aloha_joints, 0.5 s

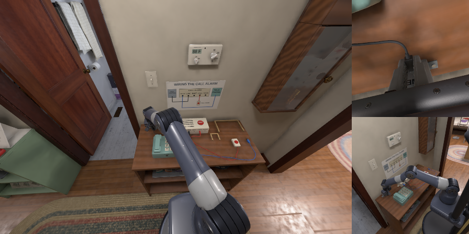R joints -28 75 41 -7 54 31, 665 298 44, 21 0 -98, 0 100 0, 14. Torso joints 534. Base. Head -3 44. Camera 24 151 787, 72 -4 -69, -5 -100 0
[-0.489, 1.304, 0.719, -0.120, 0.937, 0.550, 0.12, 0.534, 0.000, 0.000, 0.000, -0.051, 0.766]

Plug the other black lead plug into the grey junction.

[-0.479, 1.338, 0.648, -0.117, 0.974, 0.535, 0.00, 0.534, 0.000, 0.000, 0.000, -0.051, 0.766]
